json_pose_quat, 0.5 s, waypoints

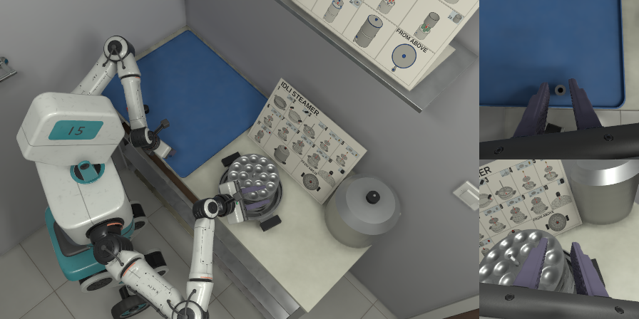R 554 -256 1058, 84 5 -54, -16 -93 -34, 38. L 358 127 896, 38 18 -91, 42 -91 0, 32. Base. Camera 153 -692 2394, 26 39 -88, 89 -45 6
{"right": {"position": [0.554, -0.256, 1.058], "rotation": [0.114, -0.863, 0.153, -0.467], "gripper": 0.038}, "left": {"position": [0.358, 0.127, 0.896], "rotation": [0.048, -0.953, -0.211, -0.211], "gripper": 0.032}, "base": [0.000, 0.000, 0.000]}

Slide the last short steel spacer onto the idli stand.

{"left": {"position": [0.358, 0.126, 0.863], "rotation": [0.048, -0.953, -0.211, -0.212]}}
